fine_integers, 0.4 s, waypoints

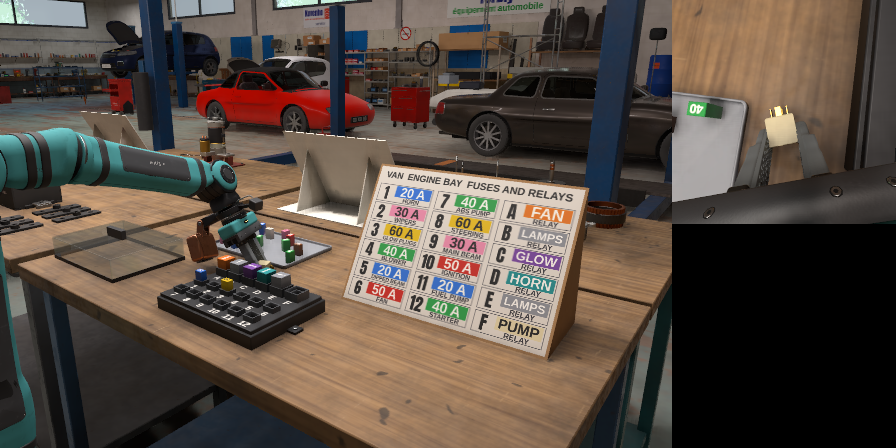R 642 -19 21, 19 -44 -88, -92 -38 -1, 27. Base. Camera -164 -961 483, 72 63 -28, 65 -76 -1
64171,-1933,2146,23376,-15616,5946,2689,0,0,0

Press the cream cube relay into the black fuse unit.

63828,-1519,3423,25447,-18014,554,1,0,12,2
